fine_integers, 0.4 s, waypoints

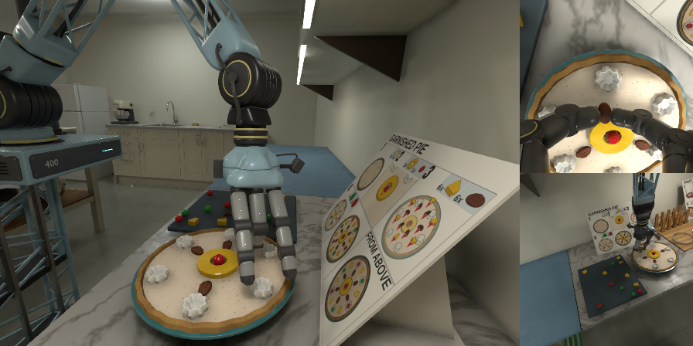R 686 -214 73, 2 -9 -100, 30 -95 10, 10, tips 0 -19 158, 30 115 165, 0 14 160, -30 115 164. Camera 714 -603 305, -4 97 -25, 100 5 3
68589,-21385,7302,30093,4598,138,1027,0,-1945,15813,3034,11533,16458,0,1412,16023,-3034,11498,16433

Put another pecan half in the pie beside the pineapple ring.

68725,-22244,6587,30081,4224,174,0,0,-1738,15715,3034,11523,16468,0,1158,15862,-3034,11504,16426
